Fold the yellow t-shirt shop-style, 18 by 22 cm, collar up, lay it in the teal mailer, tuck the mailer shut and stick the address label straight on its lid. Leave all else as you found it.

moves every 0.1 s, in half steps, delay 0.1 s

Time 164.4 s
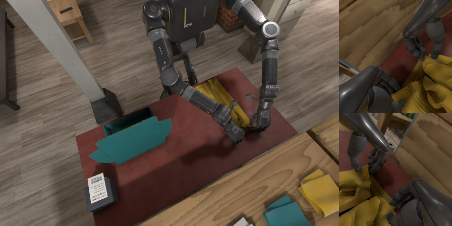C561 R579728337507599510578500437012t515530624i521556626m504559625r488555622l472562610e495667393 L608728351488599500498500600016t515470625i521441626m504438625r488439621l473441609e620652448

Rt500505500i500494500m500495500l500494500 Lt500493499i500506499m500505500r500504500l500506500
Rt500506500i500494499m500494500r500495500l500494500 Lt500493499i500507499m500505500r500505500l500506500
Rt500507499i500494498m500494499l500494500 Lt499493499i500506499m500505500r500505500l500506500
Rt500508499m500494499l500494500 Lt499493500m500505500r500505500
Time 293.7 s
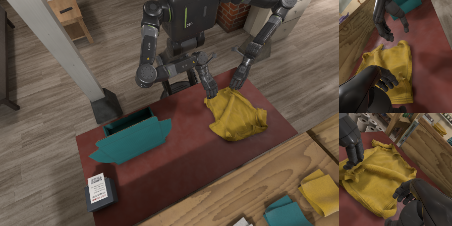C561 R551715402500600500559500419047t515516624i521578625m504577626r487578622l473581609e466656385 L592722422500600500556500583047t515484624i521423625m504422625r487422622l472420610e653643497

R512554508 L496526501
R510554508500504500500 L497526501
R507548504 L497524501
R503532503 L497516501
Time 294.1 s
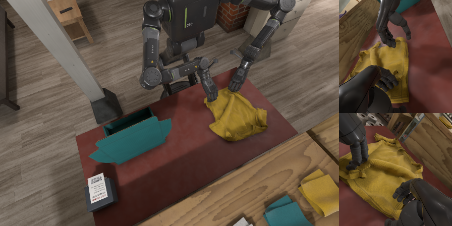C561 R553725403500600500556500417047t515516624i521578625m504577626r487578622l473581609e470663387 L592728422500600500556500583047t515484624i521423625m504422625r487422622l472420610e652646496

hold
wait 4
R498498499 Li500499501
R496498499
Lm501501501
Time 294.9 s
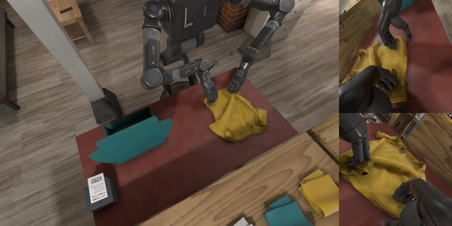C561 R553727403500600500556500417047t515516624i521578625m504577626r487578622l473581609e470664388 L592728422500600500556500583047t515484624i521423625m504422625r487422622l472420610e652647496

Li500499500m501501500
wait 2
Li500498500
Lm499500500
Rt500505500i500496501m500494500r500495500l500495500 Lt500495501i500505500m499505500r500505500l500504500
hold
Ri500496500m500494500r500495500l500495500 Li500506500m500505500r500506500
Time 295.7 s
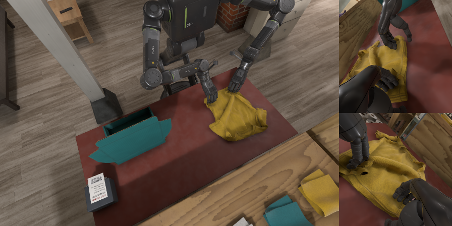C561 R553727403500600500556500417043t515518624i521577625m504575626r487576622l473578609e469664388 L592728422500600500556500583043t515483624i521424626m504425625r487424622l472422610e652647496

Rt500504500i500494500m500494500r500495500l500495500 Lt500495500i500506500m500505500r500506500l500504500
Rt500504500i500494500m500494500r500495500l500495500 Lt500495500i500506500m500505500r500506500l500504500
Rt500504500i500495500m500494500r500495500l500495500 L499500502t500495500i500506500m500505500r500506500l500504500
Rt500504500i500494500m500494500r500495500l500495500 Lt500495500i500507500m500505500r500506500l501505500
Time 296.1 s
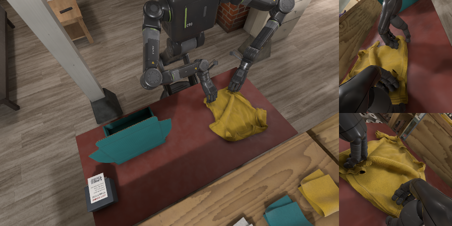C561 R553727403500600500556500417031t515523624i521570626m504567626r487570622l472572609e469664388 L592728422500600500556500583031t515477625i521431626m504431625r487431622l472427610e652647496

Rt500504500i500494500m500494500r500495500l500495500 Lt500495500i500507500m500505500r500506500l501505500
Rt500505500i500494500m500494500r500495500l500495500 Lt500494499i500507499m500505500r500506500l500505500
Rt500505500i500494500m500494500r500495500l500495500 Lt500494499i500508499m500505500r500506500l500505500
Rt500505500i500494500m500494500r500495500l500495500 Li500507500m500505500r500506500l500505500
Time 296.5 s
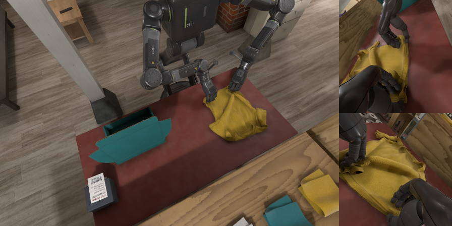C561 R553727403500600500556500417021t515527625i521564626m504561626r487565622l472567609e469664388 L592728422500600500556500583020t516472625i521437626m504436625r487438622l473432610e652647496

Rt500505500i500494500m500494500r500495500l500495500 Lt499497500i500505500m500505500r500506500l500506500
Rt500505500i500494500m500494500r500495500l500495500 Lt499497501i500506500m500505500r500506499l500506500
Rt500505500i500493500m500494500r500495500l500495500 Li500507499m500505500r500506499l500506500
Rt500505500i500493500m500494500r500495500l500495500 Lt500496500i500507499m500505500r500506500l500506500
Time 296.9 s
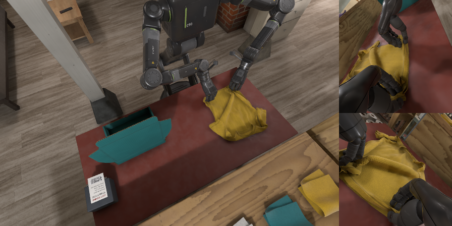C561 R553727403500600500556500417006t515533625i521556626m504553626r487558622l472560609e469664388 L592728422500600500556500583008t515467625i521444626m504443625r487446622l472440610e652647496

Rt500505500i500493499m500494499r500495500l500495500 Lt500494500i500507499m500505500r500505500l500506500
Rt500506500i500493498r500494500l500494500 Lt500493499i500506499m500505500r500504500l500506500
Rt500507500r500494500l500494500 Lt500493500m500505500l500506499
Rt500508498r500494500l501495500 Lt500492499m500506499l500505499
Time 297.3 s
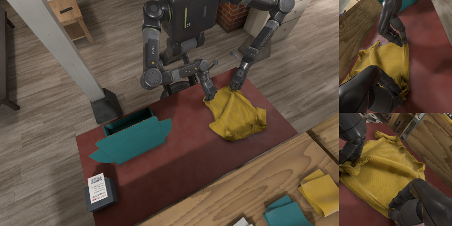C561 R553727403500600500556500417000t515536626i521550626m504549626r487552622l472553609e469664388 L592728422500600500556500583001t515464625i522449626m504448626r487452622l472447610e652647496

Rt502522491i499488495m501493496 Lt501489497i499506498m500503499
Rt504534484i498481491m501490494 Lt503475490i498513494m501506496
Rt505538480i497478489m501488493 Lt504463483i497520491m501509495
Lt505460479i497522489m501511494
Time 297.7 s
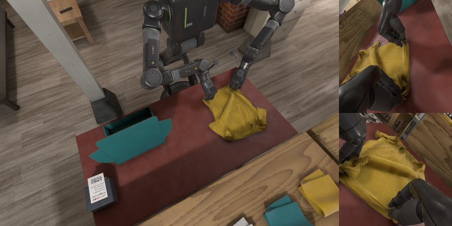C561 R553727403500600500556500417000t515538625i522550625m504548626r487547622l473549609e469664388 L592728422500600500556500583000t515463626i522449626m504449626r487453621l472451609e652647496

L498500499
hold
hold
L498500499
hold
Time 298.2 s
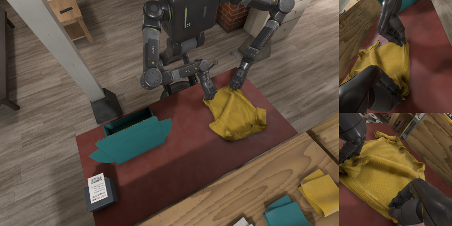C561 R553727403500600500556500417000t515538625i521550625m504548626r487547622l473549609e469664388 L592729422500600500556500583000t514462625i521449626m502451625r487453621l472451609e652647496

L496500499
hold
hold
L498500499
hold
hold
L497500497
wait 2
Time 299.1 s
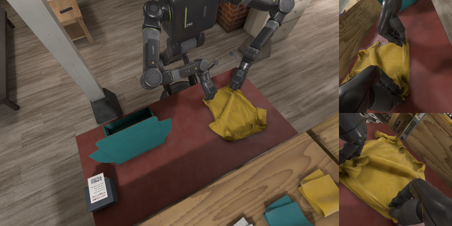C561 R553727403500600500556500417000t515538625i521550625m504548626r487547622l473549609e469664388 L592729422500600500556500583000t514462625i521449626m502451625r487453621l472451609e651647495

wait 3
R497482497e500486494 L499486497
R494466494e495476490 L501470498500498500500
R493454489e491470489 L501458496500496500500
R489454488e487472489 L502454494500494500500
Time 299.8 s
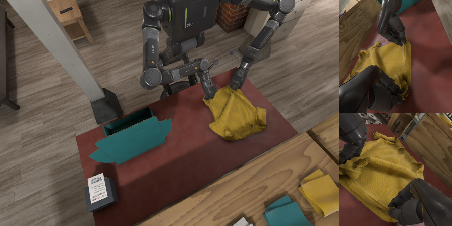C561 R553723402500600500556500417000t515538625i521550625m504548626r487547622l473549609e469660386 L592725422500600500555500584000t514462625i521449626m502451625r487453621l472451609e652645496

R487452487499498497500 L502452492498492499500
R485452482497498497500 L505448491496490501500
R482450479495496496500 L505446491495486503500
R480452477495496496500 L506448489495484503500
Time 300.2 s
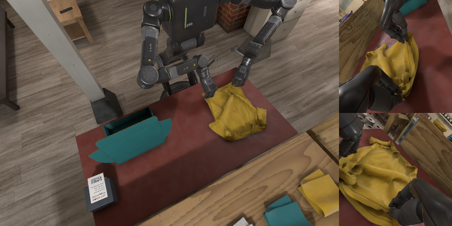C561 R551714399501600498557498418000t515538625i521550625m504548626r487547622l473549609e464655385 L593716420500600499550501587000t514462625i521449626m502451625r487453621l472451609e653642498

R477454474495494496500 L509448486495484503500
R476454469 L507450485495486503500
R475460469496496499500e459464497 L507454485495486503500
R476462469497496497500e460468501 L508456484495486503500
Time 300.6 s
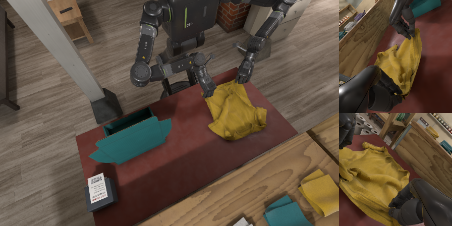C561 R547707394503600496559495420000t515538625i521550625m504548626r487547622l473549609e458651384 L594708418498600496542505591000t514462625i521449626m502451625r487453621l472451609e654640500

R476468471497496497500e459470503 L508460484496486501500
R478470472497496497500 L508462484496488501500
R485482482 L503478490
L501488496
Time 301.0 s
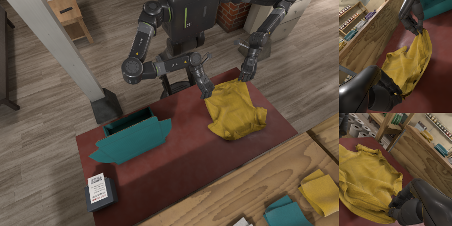C561 R542700387505600493561492422000t515538625i521550625m504548626r487547622l473549609e449644385 L596700414497600492533508594000t514461625i521449626m502451625r487453621l472451609e654638501

hold
hold
R499498502498500499500
hold
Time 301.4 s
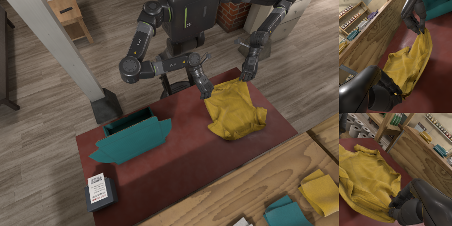C561 R542700387505600493562491422000t515538625i521550625m504548626r487547622l473549609e449644385 L596699414497600492533508594000t514461625i521449626m502451625r487453621l472451609e654638501

hold
hold
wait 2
R500478487498500499500 L505478491497498501500
R500456475497500497500 L513456481495496503500e502480501
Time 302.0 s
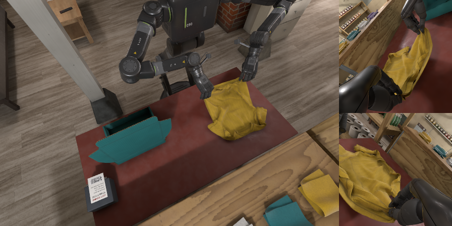C561 R542700387506600493562491422000t515538625i521550625m504548626r487547622l473549609e449644385 L596699414497600492533508594000t514461625i521449626m502451625r487453621l472451609e654638501

R501440465495498496500 L518438472493494502500t506462480e503472499
R501438465494498494500 L518438472493494502500e503472499
R501438465494498494500 L516438470491494501500
R504436463494498494500 L519436468491494501500
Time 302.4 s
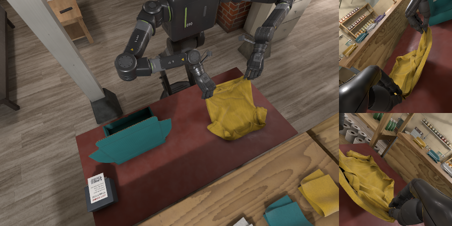C561 R543688379509599489562486423000t515538625i521550625m504548626r487547622l473549609e446638385 L600687407496599487529514595000t514461625i521449626m502451625r487453621l472451609e654633500

R506436462493496496500 L519436468493494502500
R507434458493498496500 L519434466493494502500
R510434457493498496500 L519432462491494503500
R514430458494498494500e501466498 L521432461491494503500
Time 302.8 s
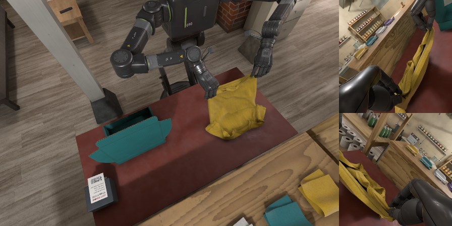C561 R545675371512598485563481425000t515538625i521550625m504548626r487547622l473549609e444632385 L604675400495598482524519595000t514461625i521449626m502451625r487453621l472451609e654630499

R514430456492498493500e501466498 L523430457489492501500
R517426453492498493500 L525428456489492501500
R518428451492498493500 L524426453489492501500e496472480
R519426447490500491500 L526426452489492503500
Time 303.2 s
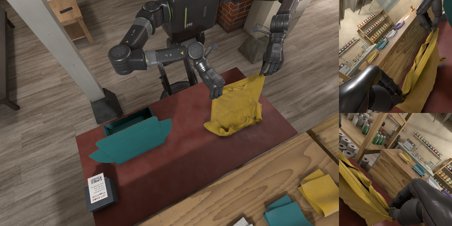C561 R548662362516597481563475427000t515538625i521550625m504548626r487547622l473549609e445626385 L609662391495597475520526595000t514461625i521449626m502451625r487453621l472451609e654626495

R519428447490500491500 L525426449489490503500
R521430448490500492500 L525430449489490503500
R524426447492498493500 L525428449487490500500
R524428447492498493500 L527428450487492500500
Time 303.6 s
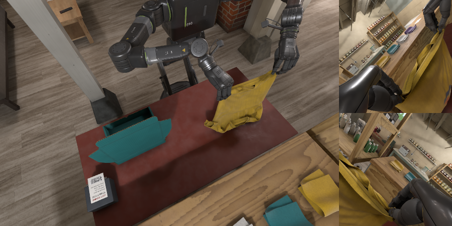C561 R553649351521594475562467429000t515538625i521550625m504548626r487547622l473549609e448622384 L614648381495594468513533594000t514461625i521449626m502451625r487453621l472451609e652622490

R522428446492500493500 L527430450489492501500
R523432449492500493500 L525432449491492501500
R523432451492500493500 L524432451491494501500
R523434451494500494500 L523434451492496499500e481474460
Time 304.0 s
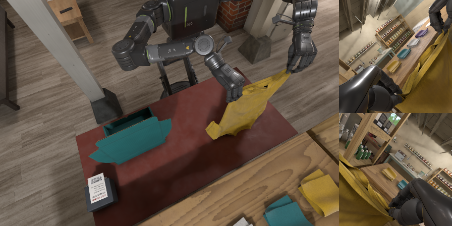C561 R557637342525592471561462430000t515538625i521550625m504548626r487547622l473549609e452619383 L618637372496593462509538592000t514461625i521449626m502451625r487453621l472451609e651619485

R520438452495500496500e533472496 L524436453492496499500e480470464
R521440454495500496500 L521440454494496500500e479474462
R521440456493500496500 L523440457494494500500
R520444458493500496500 L520444458494496500500
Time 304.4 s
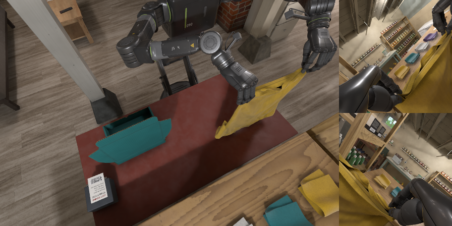C561 R562624331528591468560458432000t515538625i521550625m504548626r487547622l473549609e460613382 L623624361497591458506542591000t513461625i521449626m502451625r487453621l472451609e646613476

R518448458495500496500 L520448458494496500500
R519448460496500494500 L519450460494496500500
R519448460496500494500 L519450460494496500500
R516452463495500496500 L518452464494496500500
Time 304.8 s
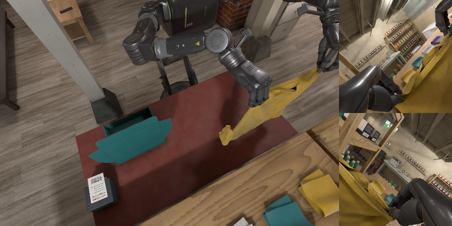C561 R566615323530589466559454433000t515538625i521550625m504548626r487547622l473549609e467610382 L627615353498589455504545589000t513461625i521449626m502451625r487453621l472451609e641610469

R510466476 L512468477
hold
hold
L499496504
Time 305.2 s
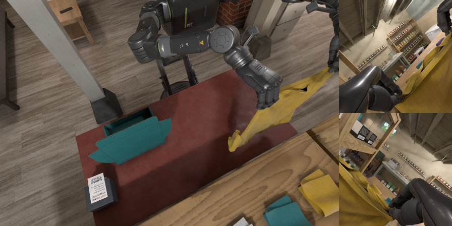C561 R568611319531588465558453434000t515538625i521550625m504548626r487547622l473549609e471608382 L629611349498588453503547588000t513461625i521449626m502451625r487453621l472451609e639609465

hold
hold
hold
R499500504
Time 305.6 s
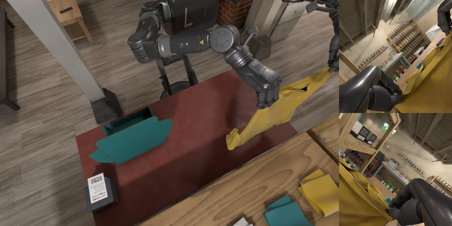C561 R568611319531588464558453434000t515538625i521550625m504548626r487547622l473549609e471608382 L629611349498588453503547588000t513461625i521449626m502451625r487453621l472451609e639609465

hold
hold
hold
hold
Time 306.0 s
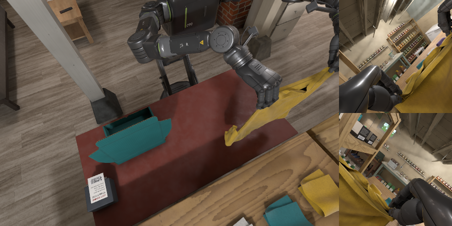C561 R568611319531588464558453434000t515538625i521550625m504548626r487547622l473549609e471609382 L629611349498588453503547588000t513461625i521449626m502451625r487453621l472451609e639609465

hold
hold
hold
hold
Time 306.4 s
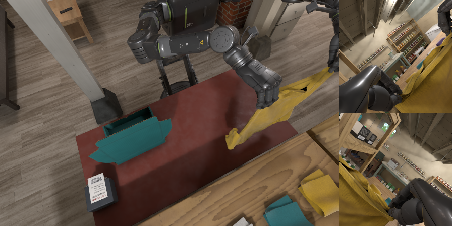C561 R568611319531588465558453434000t515538625i521550625m504548626r487547622l473549609e471609382 L629611349498588453503547588000t513461625i521449626m502451625r487453621l472451609e639609465

hold
hold
hold
hold
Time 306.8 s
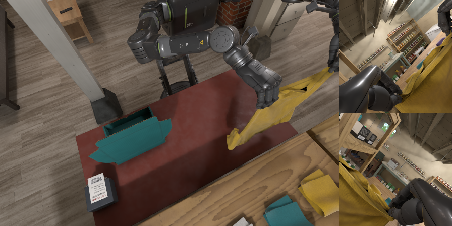C561 R568611319531588464558453434000t515538625i521550625m504548626r487547622l473549609e471609382 L629611349498588453503547588000t513461625i521449626m502451625r487453621l472451609e639609465

hold
hold
hold
hold
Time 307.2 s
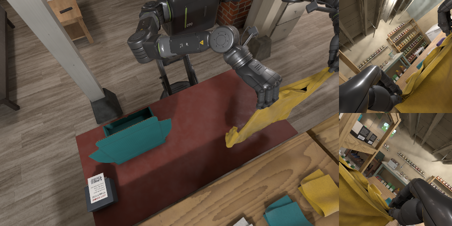C561 R568611319531588464558453434000t515538625i521550625m504548626r487547622l473549609e471609382 L629611349498588453503547588000t513461625i521449626m502451625r487453621l472451609e639609465

hold
hold
hold
hold
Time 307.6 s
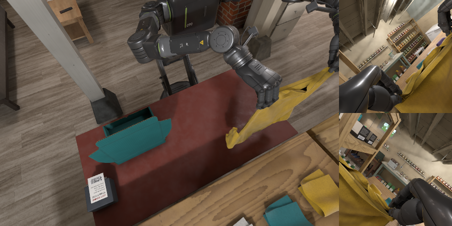C561 R568611319531588464558453434000t515538625i521550625m504548626r487547622l473549609e471609382 L629611349498588453503547588000t513461625i521449626m502451625r487453621l472451609e639609465

hold
hold
hold
hold
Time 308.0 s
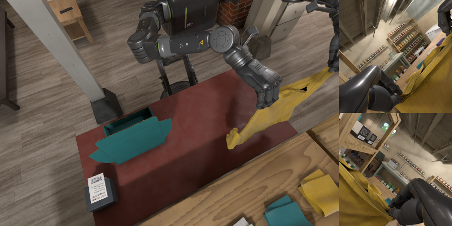C561 R568611319531588464558453434000t515538625i521550625m504548626r487547622l473549609e471609382 L629611349498588453503547588000t513461625i521449626m502451625r487453621l472451609e639609465

hold
hold
hold
hold
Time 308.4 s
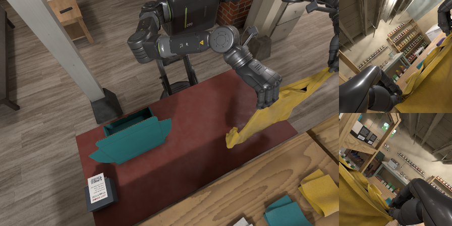C561 R568611319531588464558453434000t515538625i521550625m504548626r487547622l473549609e471609382 L629611349498588453503547588000t513461625i521449626m502451625r487453621l472451609e639609465

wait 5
R502518492500502500500 L506520494
R504542480 L511542485
R505560478500502500500 L512558483
R502560486500502500500 L508558488
R497556501e489522496 L501556503501502498500e510524508
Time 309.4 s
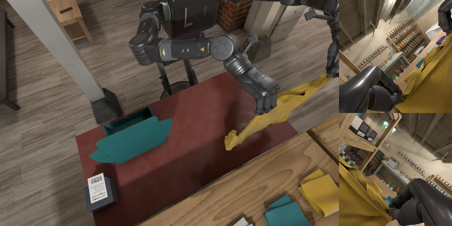C561 R569619316530588464557453433000t515538625i521550625m504548626r487547622l473549609e471614381 L631619346498588453503547588000t513461625i521449626m502451625r487453621l472451609e639614464

R493554515 L494556517501506498500e517526518
R487556527500500500500 L488554530500508500500e522526524
R482556534502500501500 L484558535502510501500
R479560537503500503500 L482560536502508501500
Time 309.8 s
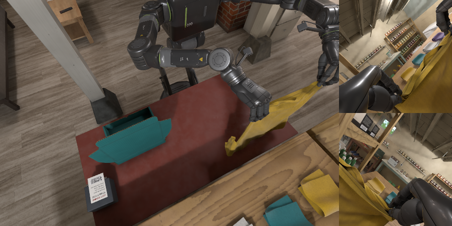C561 R567630319530588464557453433000t515538625i521550625m504548626r487547622l473549609e466618380 L630630349497589454506546588000t513461625i521449626m502451625r487453621l472451609e643619469

R479554537 L481556538504508499500
R477556543503500503500 L477554543504508499500
R476554547 L476552549504508499500
R476552553503500503500 L474552553504508499500
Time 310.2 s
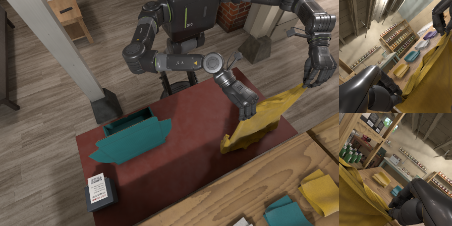C561 R564642326529590466558455432000t515538625i521550625m504548626r487547622l473549609e459624381 L626641356495590456511544589000t513461625i521449626m502451625r487453621l472451609e647624476

R474552555503500503500e467522506 L474552555504508499500
R474554555503500503500e466518508 L474554555504508501500e517516539
R472556554504500501500 L474556555504506501500
R474556555504500501500 L474556555503506499500
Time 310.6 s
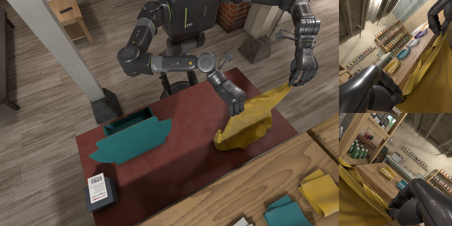C561 R559653336527590467558457431000t515538625i521550625m504548626r487547622l473549609e452628382 L622652367493591458516542589000t514461625i521449626m502451625r487453621l472451609e651627484

R471558556503500503500 L471560558504506499500
R472560558503500503500 L471558558
R471558558503500503500 L471558558504504499500
R470560560 L470558560504504499500
